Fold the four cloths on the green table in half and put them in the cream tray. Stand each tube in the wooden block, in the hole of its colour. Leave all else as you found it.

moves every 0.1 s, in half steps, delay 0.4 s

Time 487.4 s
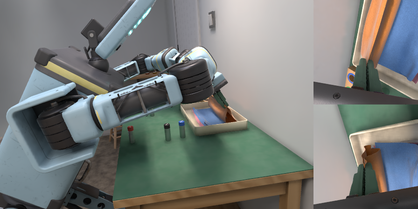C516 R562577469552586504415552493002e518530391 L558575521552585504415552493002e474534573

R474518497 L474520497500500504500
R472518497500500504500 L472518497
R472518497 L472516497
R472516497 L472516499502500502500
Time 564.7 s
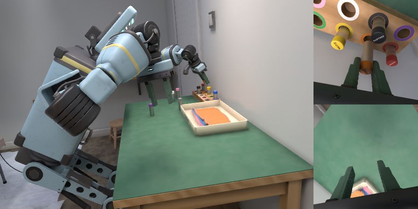C516 R499554424514599494409515539045e446537378 L569574590547588512475501597022e477534623

L500508500
hold
hold
hold
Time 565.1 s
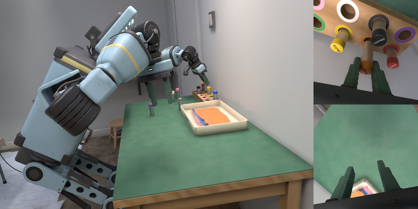C516 R499554424514599494409515539045e446537378 L569576590547588511476500597022e477535623

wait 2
L500504500
L500506500
L500508502
L500508502
L500510500
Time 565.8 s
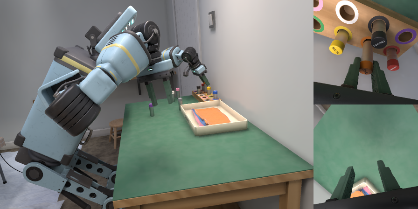C516 R499554424514599494409515539045e446537378 L569577590547588511476501597022e477536623

L500510500
L500510500
L500510500
L500512500
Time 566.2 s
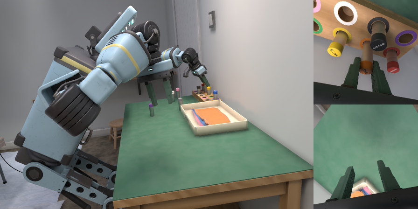C516 R499554424514599494409515539045e446537378 L569578590547588511476501597022e477536623

L500510500
L500508500
L500506500
hold
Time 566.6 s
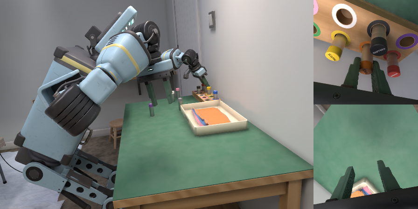C516 R499554424514599494409515539045e446537378 L569580590547588511475500597022e477537623

L500504500
L500504500
hold
L500506500
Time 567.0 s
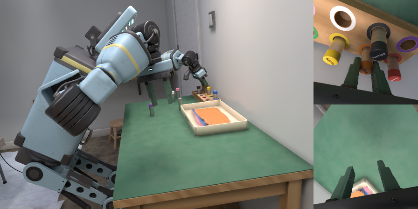C516 R499554424514599494409515539045e446537378 L569582590547588511476500597022e477538623

L500500500
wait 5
L500500500502500500518
hold
L500500500500500500500
hold
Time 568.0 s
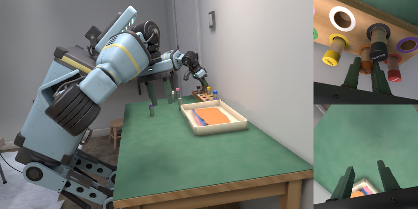C516 R499554424514599494409515539045e446537378 L569582590547588511475501597022e477538623

L500496500
L498492500
L494482497
L490476497
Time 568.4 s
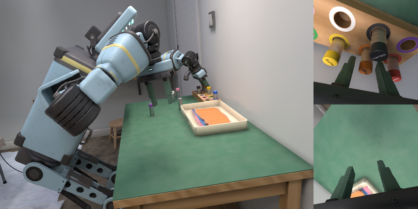C516 R499554424514599494409515539045e446537378 L569582590547588512475500597040e477538623

L488472497
L488470499
L492472499
L494480497
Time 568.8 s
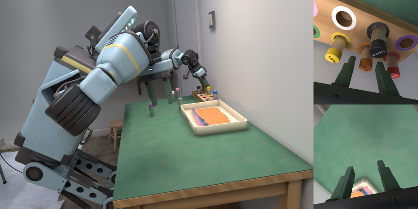C516 R499554424514599494409515539045e446537378 L568580589547588512476500597040e477537624

L496488498
L498494498
hold
L500500500
